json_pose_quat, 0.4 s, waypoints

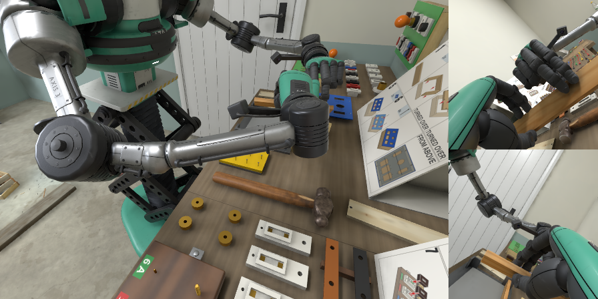R 473 -45 960, -24 66 -71, -9 71 70, 5, tips 15 37 124, 23 56 126, 6 56 125, -10 40 59, -21 40 53. L 554 -17 958, 25 -66 -70, -10 70 -70, 24, tips 15 -27 124, 24 -67 125, 6 -67 125, -10 -43 56, -22 -42 51. Base. Camera 536 -516 1185, -32 72 -62, 92 39 -2
{"right": {"position": [0.473, -0.045, 0.960], "rotation": [0.096, 0.088, -0.920, -0.370], "gripper": 0.005, "thumb": [0.015, 0.037, 0.124], "index": [0.023, 0.056, 0.126], "middle": [0.006, 0.056, 0.125], "ring": [-0.010, 0.040, 0.059], "little": [-0.021, 0.040, 0.053]}, "left": {"position": [0.554, -0.017, 0.958], "rotation": [0.098, -0.096, 0.918, -0.372], "gripper": 0.024, "thumb": [0.015, -0.027, 0.124], "index": [0.024, -0.067, 0.125], "middle": [0.006, -0.067, 0.125], "ring": [-0.010, -0.043, 0.056], "little": [-0.022, -0.042, 0.051]}, "base": [0.000, 0.000, 0.000]}

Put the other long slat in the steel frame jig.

{"right": {"rotation": [0.095, 0.088, -0.920, -0.370], "gripper": 0.000, "thumb": [0.018, 0.058, 0.116], "index": [0.021, 0.044, 0.122], "middle": [0.006, 0.048, 0.120], "ring": [-0.010, 0.041, 0.057], "little": [-0.021, 0.042, 0.051]}, "left": {"position": [0.553, -0.017, 0.958], "gripper": 0.029, "thumb": [0.015, -0.025, 0.125], "index": [0.024, -0.070, 0.125], "middle": [0.006, -0.069, 0.126], "little": [-0.021, -0.041, 0.051]}}
